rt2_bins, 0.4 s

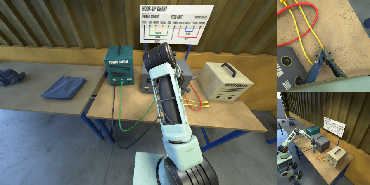R 517 -135 22, -7 -25 -97, -97 26 1, 5. Base. Camera 0 143 663, 69 7 -72, 10 -100 0

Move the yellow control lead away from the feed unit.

0 128 125 168 128 128 128 254 128 128 128
